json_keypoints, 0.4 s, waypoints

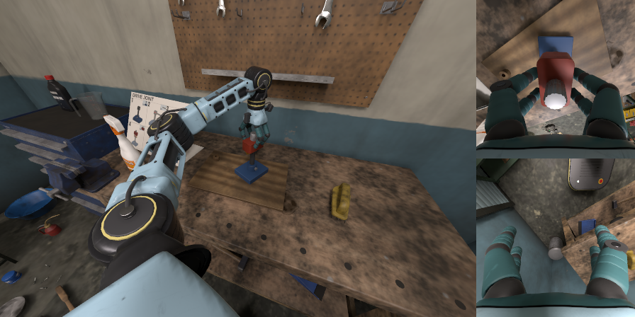R 298 -368 316, 0 0 -100, 0 100 0, 112, tips 19 -66 131, 19 66 131, -19 66 131, -19 -66 131. L 489 445 184, 0 0 -100, 5 -100 0, 41, tips 19 28 130, 19 -29 131, -19 -29 131, -19 28 131. Base. Head 51 38. Camera 107 67 514, 49 61 -62, 78 -63 0
{"right": {"points": [298.1, -368.6, 436.3, 297.7, -434.3, 316.2, 297.7, -302.6, 316.3], "thumb": [18.6, -65.8, 131.2], "index": [18.6, 65.7, 131.2], "middle": [-18.6, 65.7, 131.2], "ring": [-18.6, -65.7, 131.2]}, "left": {"points": [489.5, 444.9, 303.5, 490.8, 414.4, 183.5, 488.0, 475.3, 183.5], "thumb": [18.5, 28.1, 130.2], "index": [18.6, -29.0, 130.8], "middle": [-18.6, -28.6, 130.6], "ring": [-18.6, 28.4, 130.5]}, "base": [0.0, 0.0, 0.000], "head": [0.891, 0.664]}

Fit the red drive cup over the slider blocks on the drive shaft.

{"right": {"points": [297.7, -368.3, 436.7, 297.6, -434.0, 316.6, 297.5, -302.3, 316.7]}, "left": {"points": [488.7, 444.9, 325.6, 490.0, 421.5, 205.6, 487.8, 468.0, 205.5], "thumb": [18.5, 9.0, 125.1], "index": [18.6, 2.3, 119.2], "middle": [-18.6, 1.8, 118.9], "ring": [-18.6, -1.9, 119.2]}, "base": [-0.1, 0.1, 0.000]}
